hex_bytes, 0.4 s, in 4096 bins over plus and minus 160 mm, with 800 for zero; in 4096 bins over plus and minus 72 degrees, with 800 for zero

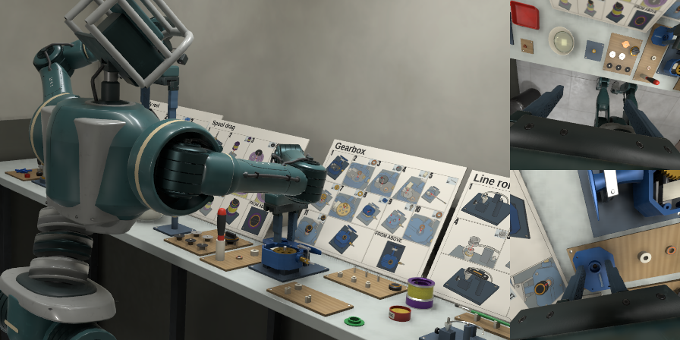R 103 577 1966, 0 100 1, -75 1 -66, 36. L -231 285 2043, 0 100 0, 65 0 -76, 110. Base. Camera 1416, 1 20 98, 100 -5 0

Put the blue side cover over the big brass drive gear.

802801826800800800AC1800800800800800800000800800800
